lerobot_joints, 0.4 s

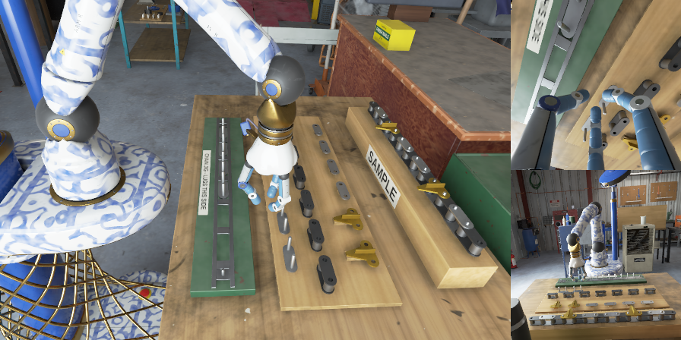R joints -6 20 -28 110 14 55 -30, 455 -117 73, -1 4 -100, 100 1 -1, 24, tips 0 -20 147, 17 10 146, -17 10 147. Torso joints 503. Base. Camera 381 -628 533, 7 79 -60, 100 -5 5
{"j1.pos": -6.1, "j2.pos": 20.1, "j3.pos": -28.5, "j4.pos": 109.5, "j5.pos": 14.0, "j6.pos": 54.9, "j7.pos": -29.7, "grip.pos": 17, "thumb_x.pos": 0.0, "thumb_y.pos": -19.9, "thumb_z.pos": 146.7, "index_x.pos": 17.2, "index_y.pos": 10.0, "index_z.pos": 146.4, "middle_x.pos": -16.9, "middle_y.pos": 9.7, "middle_z.pos": 146.6, "t1.pos": 503.2, "forward.pos": 0.0, "left.pos": 0.0, "turn_left.pos": 0.0}

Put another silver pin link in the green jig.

{"j1.pos": -2.9, "j2.pos": 26.7, "j3.pos": -27.8, "j4.pos": 101.3, "j5.pos": 15.1, "j6.pos": 55.7, "j7.pos": -31.8, "grip.pos": 17, "thumb_x.pos": 0.0, "thumb_y.pos": -19.9, "thumb_z.pos": 146.7, "index_x.pos": 17.0, "index_y.pos": 9.8, "index_z.pos": 146.5, "middle_x.pos": -17.6, "middle_y.pos": 10.1, "middle_z.pos": 146.6, "t1.pos": 503.2, "forward.pos": 0.1, "left.pos": -0.1, "turn_left.pos": 0.0}
